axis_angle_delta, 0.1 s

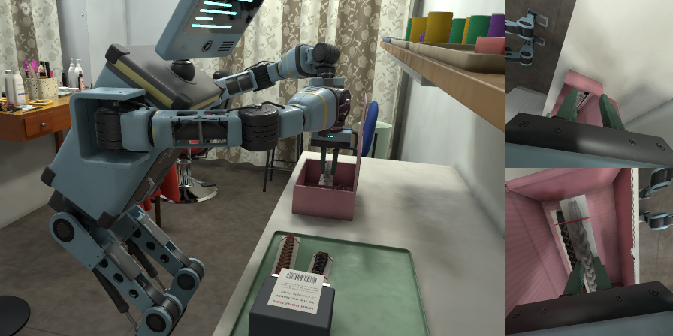R 569 76 95, 1 -1 -100, -100 0 -1, 20. L 538 317 217, 12 -32 -94, 97 25 3, 40. Base. Camera 604 -1159 484, -20 93 -31, 97 22 4

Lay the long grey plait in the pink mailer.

right position: 0.0 0.0 -3.6; gripper: 1.5
left position: 0.0 0.0 0.0
base: 0.0 0.0 0.0
